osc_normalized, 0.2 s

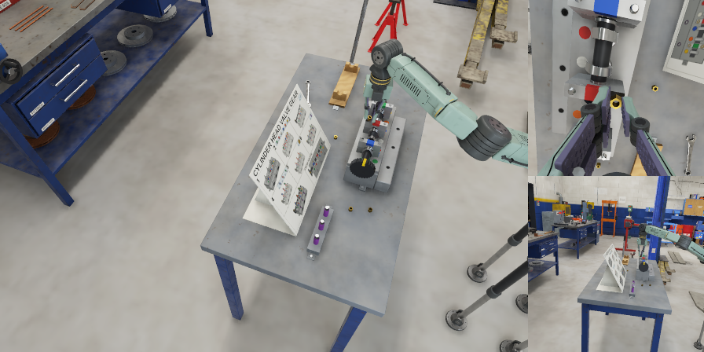R 797 142 182, 0 0 -100, 90 43 0, 13. Base. Camera 499 1117 1107, 38 -47 -80, -80 -60 -3

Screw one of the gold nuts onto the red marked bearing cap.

[-0.009, -0.001, 0.000, 0.002, 0.006, -0.582, 0.88, 0.000, 0.000, 0.000]
